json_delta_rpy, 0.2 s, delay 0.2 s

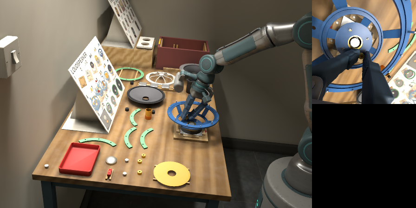R 543 -10 61, 26 17 -95, 80 51 31, 13. Base. Camera 185 1121 762, 35 -80 -49, -90 -44 8

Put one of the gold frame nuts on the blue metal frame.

{"arm": {"position": {"x": 0.2, "y": -1.0, "z": 1.3}, "grip": 0.10}}
